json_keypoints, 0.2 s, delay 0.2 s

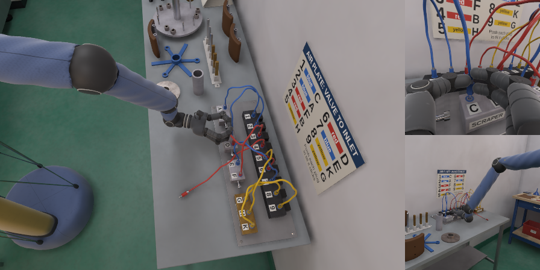R 295 -1163 91, -6 -100 -4, -100 6 0, 0, tips 0 -14 159, 15 5 161, -15 11 160. Base. Camera -246 -1127 1041, 46 8 -88, 14 -99 -1
{"arm": {"points": [302.5, -1043.4, 95.0, 305.1, -1163.7, 90.8, 285.1, -1162.4, 90.7], "thumb": [0.0, -14.3, 158.8], "index": [15.2, 5.2, 160.6], "middle": [-15.2, 11.1, 159.9]}, "base": [0.0, 0.0, 0.000]}

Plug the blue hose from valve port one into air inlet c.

{"arm": {"points": [302.1, -1042.6, 101.3, 304.6, -1162.9, 97.2, 284.6, -1161.6, 97.2], "thumb": [0.0, -4.9, 153.2], "index": [15.2, -3.5, 155.5], "middle": [-15.2, 5.0, 156.7]}}
